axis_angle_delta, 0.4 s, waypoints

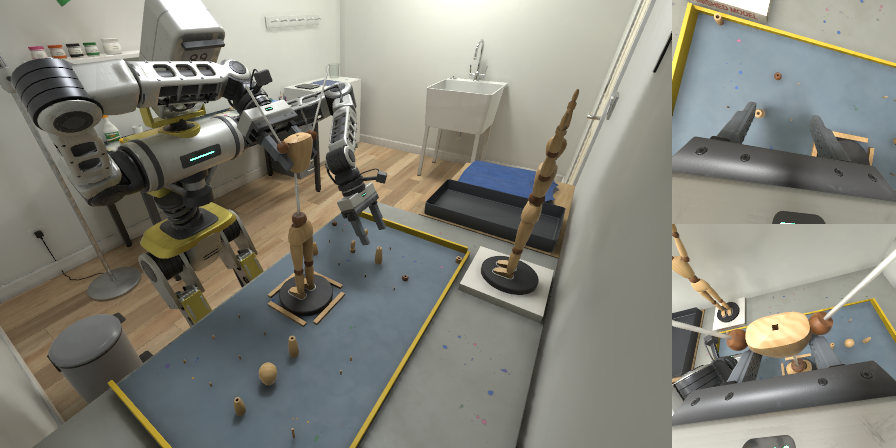R 447 4 395, 79 0 -62, 0 -100 0, 61. L 529 180 142, 50 0 -87, 0 -100 0, 75. Base. Camera 867 -454 643, -49 68 -55, 82 58 -2

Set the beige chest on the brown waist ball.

right position: -0.6 -0.7 -0.3; rotation: 0.92 0.36 -0.17 0.4; gripper: 5.1
left position: 0.0 0.0 0.0
base: 0.0 0.0 0.0
